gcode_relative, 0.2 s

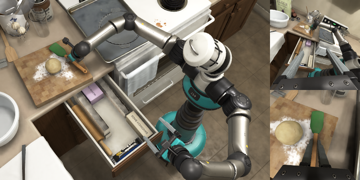R 416 -585 252, 13 -52 -84, -98 -20 -2, 15. L 415 66 549, -13 -86 -49, -89 -12 44, 80. Camera 744 295 1585, -32 -34 -88, -78 63 4

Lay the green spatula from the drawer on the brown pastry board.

T1 G91 G1 X0.5 Y0.1 Z-5.3 A0.0 B0.0 C0.0 S0.0
